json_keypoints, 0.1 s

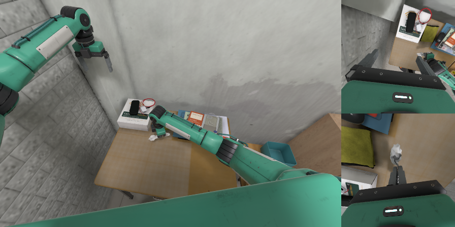R 583 -10 102, 1 1 -100, -99 -16 -1, 3. L 773 248 474, 1 1 -100, -20 -98 -1, 110. Base. Head -8 50. Camera 134 -10 858, 63 -9 -77, -15 -99 0
{"right": {"points": [581.9, -11.1, 222.3, 594.3, -8.0, 102.4, 571.3, -11.7, 102.2]}, "left": {"points": [772.1, 247.0, 593.6, 759.6, 184.4, 473.0, 785.9, 311.7, 474.2]}, "base": [0.0, 0.0, 0.000], "head": [-0.146, 0.880]}

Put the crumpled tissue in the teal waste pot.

{"right": {"points": [565.8, -64.9, 226.8, 579.4, -61.4, 106.9, 554.0, -66.1, 106.7]}, "left": {"points": [771.8, 246.8, 593.5, 759.3, 184.3, 472.8, 785.7, 311.6, 474.2]}, "base": [0.1, 0.0, 0.000]}
